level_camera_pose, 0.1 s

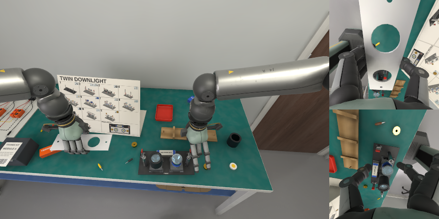R 114 583 321, 1 100 0, 25 0 -97, 59, tips 0 -39 145, 23 103 129, 0 38 146, -23 102 130. L -329 569 324, 0 100 -1, 0 1 100, 48, tips 0 37 144, 23 -28 146, 0 -28 146, -23 -29 147. Base. Head 0 48. Camera 1531, 0 75 67, 100 0 0
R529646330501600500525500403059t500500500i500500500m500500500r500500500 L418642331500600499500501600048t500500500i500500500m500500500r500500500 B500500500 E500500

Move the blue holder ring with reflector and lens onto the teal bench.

R518647326501600500519500402059i500500501r500501499 L418642331500600499500501600033t500490499i500506499m500507499r500506499
